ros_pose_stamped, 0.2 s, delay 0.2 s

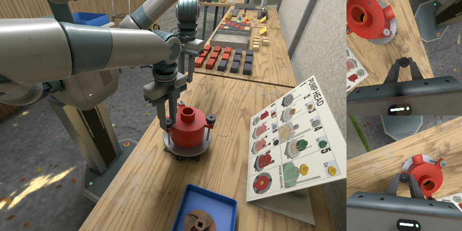R 527 -77 169, 0 0 -100, 35 94 0, 32. L 477 177 201, 0 0 -100, -99 15 0, 32. Base. Camera 753 -444 586, -36 65 -67, 88 47 -2
right_pose: {position: {x: 0.5270, y: -0.0769, z: 0.1693}, orientation: {x: 0.177, y: 0.984, z: -0.001, w: 0.000}}
right_gripper: {position: 0.0325}
left_pose: {position: {x: 0.4773, y: 0.1774, z: 0.2012}, orientation: {x: 0.652, y: -0.758, z: 0.000, w: 0.001}}
left_gripper: {position: 0.0323}
base: {forward: 0.0000, left: 0.0000, turn_left: 0.000}

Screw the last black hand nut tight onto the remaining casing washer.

right_pose: {position: {x: 0.5262, y: -0.0764, z: 0.1696}, orientation: {x: 0.617, y: 0.787, z: -0.001, w: -0.001}}
right_gripper: {position: 0.0000}
left_pose: {position: {x: 0.4773, y: 0.1777, z: 0.2013}, orientation: {x: 0.652, y: -0.758, z: 0.001, w: 0.001}}
left_gripper: {position: 0.0223}
